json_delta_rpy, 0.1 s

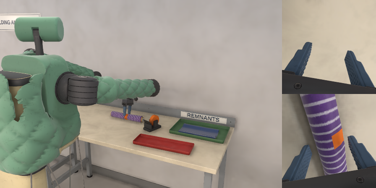R 889 45 46, -22 -1 -98, -97 -3 22, 65. L 823 286 132, 0 0 -100, -100 -1 0, 59. Base. Camera -793 -1036 799, 84 47 -28, 49 -87 -1

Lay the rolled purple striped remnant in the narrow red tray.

{"right": {"position": {"x": -1.7, "y": -0.1, "z": -7.1}}}
